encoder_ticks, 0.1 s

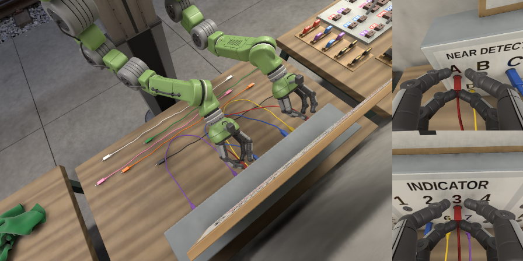R joints -22 -6 70 45 139 63 -81, 716 -36 140, 87 -2 -50, -1 -100 1, 20, tips 18 -18 146, 18 18 146, -18 9 144, -18 -9 144. L joints 4 -11 68 56 162 62 -119, 719 245 141, 86 7 -50, -4 -98 -20, 20, tips 18 18 147, 18 -18 147, -18 -9 144, -18 9 144. Torso joints 671. Base. Camera 795 -205 710, -40 19 -90, 59 80 -10
1803,1982,2845,2561,3625,2765,1129,20,18,-18,146,18,18,146,-18,9,144,-18,-9,144,2092,1920,2827,2683,3893,2755,690,20,18,18,147,18,-18,147,-18,-9,144,-18,9,144,671,0,0,2048

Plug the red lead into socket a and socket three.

1803,1986,2841,2560,3625,2759,1133,20,18,-18,146,18,18,147,-18,21,147,-18,-21,147,2092,1923,2824,2682,3895,2750,691,20,18,18,147,18,-18,147,-18,-21,148,-18,20,148,671,0,0,2048
